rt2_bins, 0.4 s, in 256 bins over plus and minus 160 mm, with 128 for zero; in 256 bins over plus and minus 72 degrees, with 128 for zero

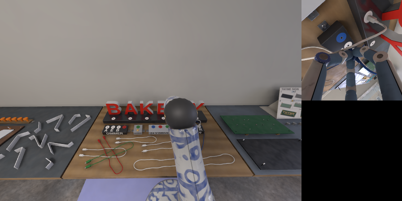R 588 -113 112, 35 -52 -78, 36 -70 62, 3, tips 0 -6 142, 11 4 145, -11 3 145. Base. Camera 28 149 716, 82 -2 -58, -2 -100 0

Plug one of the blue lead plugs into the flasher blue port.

0 131 124 110 128 128 128 255 128 130 127 129 126 129 126 126 129 128 128 128
